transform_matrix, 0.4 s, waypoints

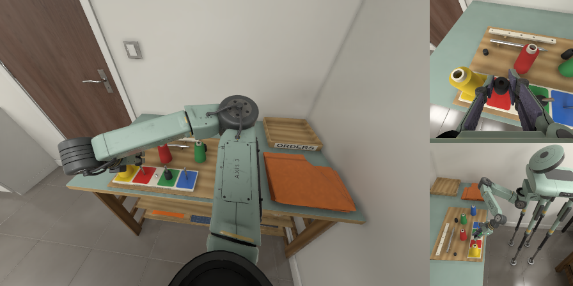R 606 347 907, 68 12 -73, 18 -98 1, 28. Base. Camera 241 7 1311, 76 7 -64, 9 -100 0
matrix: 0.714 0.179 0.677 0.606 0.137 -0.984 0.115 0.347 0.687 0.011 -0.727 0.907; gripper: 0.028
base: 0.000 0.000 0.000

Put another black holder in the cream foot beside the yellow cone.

matrix: 0.714 0.179 0.677 0.607 0.137 -0.984 0.116 0.347 0.687 0.010 -0.727 0.850; gripper: 0.024
